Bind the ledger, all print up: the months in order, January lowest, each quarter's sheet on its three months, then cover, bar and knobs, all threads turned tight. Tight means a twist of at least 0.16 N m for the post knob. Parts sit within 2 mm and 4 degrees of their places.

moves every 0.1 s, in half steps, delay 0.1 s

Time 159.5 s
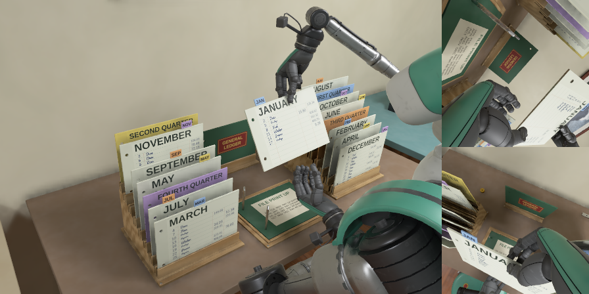C529 R549595494501582442452551571000t516540624i525554625m503553624r490543556l478542551e633586494 L563638471487418556551446433034t515478624i521429625m504429625r488429622l473426609e526647373

L500498500t500499500i500501500m500501500r500501500
Rm499488493 L500480521508502498500t500495500i500504500m500505500r500505500l500504500
L500456548519504495500
L498432565520506493500t500495500i500505500m500505500r500505500l500504500
Rt503531484m501490495 L493418565514504496500t500496500i500505500m500505500r500505500l500505500
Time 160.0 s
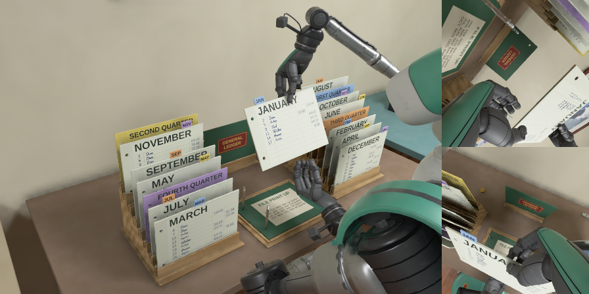C529 R549595494501582442452551571000t517540624i525554625m504553624r490543556l478542551e633586494 L563634475486415551549450429027t515474624i521432625m504433625r488432622l472429609e528646377

L489418553508502498500t500496500i500505500m500505500r500505500l500505500
R501498498 L487428539t500496500i500505500m500505500r500505500l500506500e494470531
L492452523t500496500i500505500m500505500r500505500l500506500
Lt500496500i500505500m500505500r500505500l500506500
Rt502531484i496487494 Lt500496500i500505500m500505500r500505500l500506500
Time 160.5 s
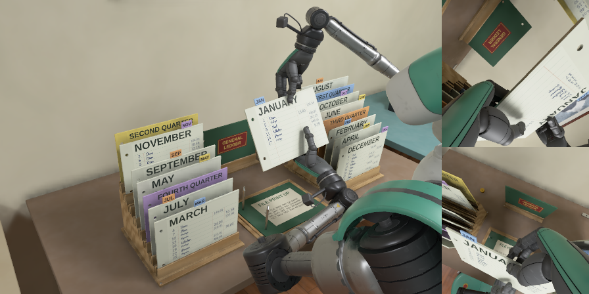C529 R549595494501582442452551571000t517540624i525554625m505553624r490543556l478542551e633586494 L561617487485412544546454424015t515469624i521439625m504439625r488439622l472436610e528640386

Lt500496500i500505500m500505500r500505500l500506500
Lt500496500i500505500m500505500r500505500l500506500
Lt500495500i500505500m500505500r500504500
Lt500495500i500504500m500501500r500503500
Lt501491497i500505498m500502498r500505500l500504500
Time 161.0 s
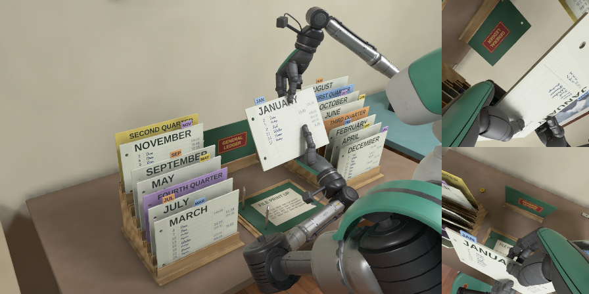C529 R549595494501582442452551571000t517540624i525553625m505553624r490543556l478542551e633586494 L561615488485412545546454424002t515464625i521446626m504446626r488447622l472446610e528640386

Lt502479491i499510495m500505497r500505498
Lt504469484i498516492m501509495r501506497
Rt501528487i496488495m501491496 Li498516492r501506497
Rt500513495i498494498m501496498 Lt504470485i500518492m501509496r501505498l501501499
Rt499500500i500499500m500501500
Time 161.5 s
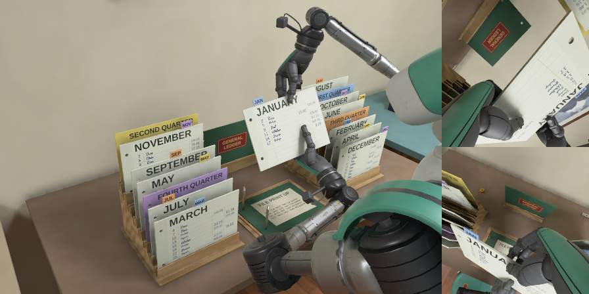C529 R549595494501582442452551571000t517540624i525554625m505552624r490543556l478542551e633586494 L561615488485412545547454425000t515460624i516447625m505448625r487450622l472450610e528640386

Rt499499500i500501500m499502500
Rt499499499i500502499m499502500 Lt500470485
Rt499499499i500502499m499503500
Rt500498499i500503499m499504500
Rt500497500i500503500m500502500
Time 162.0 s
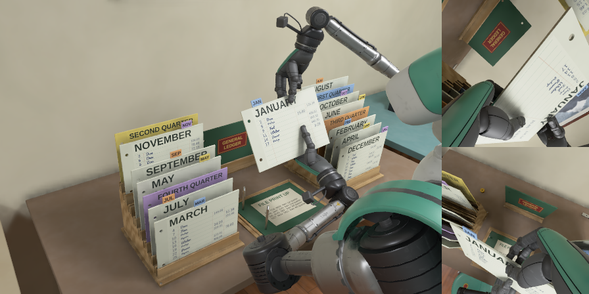C529 R549595494501582442452551571004t517537624i525556624m505555624r490543556l478542551e633586494 L561616488485412545546454424000t519461624i525447626m505449625r487451622l473451609e528640386

Rt500498500i500502500m500501500
hold
Ri500500501m500501501r500499502l500499502 Lt498470485i494518491r501505498
R500492504t499499500i499501501m501502501r500499504 L500498500
R499478513r500497505l501498505
